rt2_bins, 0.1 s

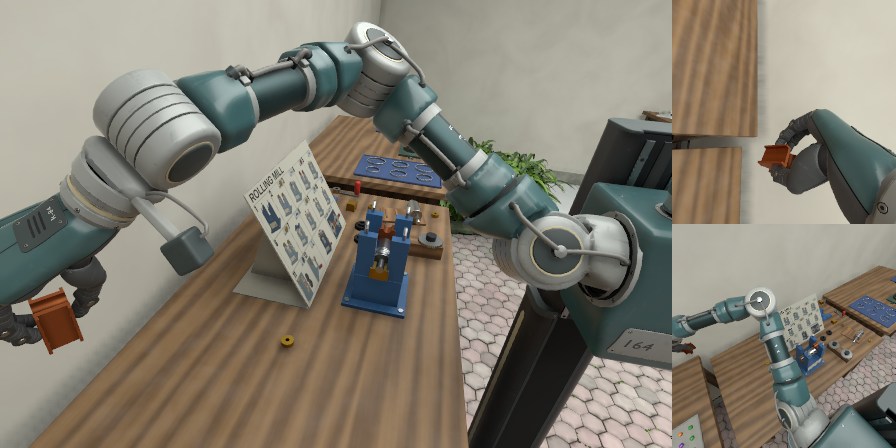R 309 -685 1084, -23 -31 -92, 78 -62 1, 24, tips 14 27 124, 23 65 125, 6 66 126, -10 43 56, -22 42 51. Base. Camera 532 -389 1362, -86 -11 -49, -17 98 8

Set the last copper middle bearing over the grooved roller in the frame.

0 128 128 128 128 128 128 232 128 128 128 128 128 128 128 128 128 128 128 128 128 128 128 122 132 126
